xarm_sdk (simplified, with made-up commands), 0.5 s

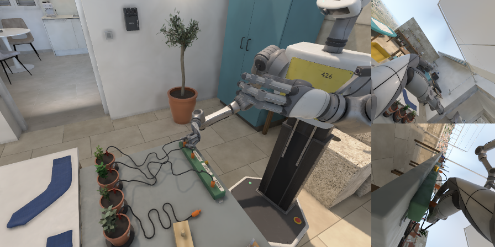R 452 -398 53, 97 -2 -22, 3 100 5, 4, tips 18 37 121, 18 66 124, 7 49 67, -11 47 60. L 571 26 614, 13 -98 12, -98 -15 -15, 104, tips 9 10 133, 25 -112 135, 7 -113 135, -11 -113 131. Base. Camera 960 249 777, -51 -64 -58, -79 62 2
right.set_servo_cartesian([451.6, -397.5, 53.3, 167.6, 76.8, 166.2])
right.set_gripper_position(32)
right.move_thumb(17.6, 37.3, 121.1)
right.move_index(18.3, 66.1, 124.0)
right.move_middle(6.9, 48.7, 67.5)
right.move_ring(-10.8, 47.2, 59.9)
left.set_servo_cartesian([571.5, 25.7, 613.9, -52.4, -78.9, 150.4])
left.set_gripper_position(850)
left.move_thumb(8.8, 9.9, 133.1)
left.move_index(24.9, -112.5, 134.8)
left.move_middle(6.5, -112.5, 135.3)
left.move_ring(-11.4, -113.2, 131.3)
base.move(0.0, 0.0, 0.0)

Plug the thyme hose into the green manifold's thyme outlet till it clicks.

right.set_servo_cartesian([446.0, -393.9, 74.3, 171.0, 71.7, 169.7])
right.set_gripper_position(95)
right.move_thumb(16.9, 30.3, 121.4)
right.move_index(17.8, 72.3, 123.5)
right.move_middle(6.9, 48.2, 70.0)
right.move_ring(-10.8, 46.2, 61.9)
left.set_servo_cartesian([571.4, 26.1, 613.5, -52.4, -78.8, 150.4])
base.move(0.2, 0.1, 0.0)
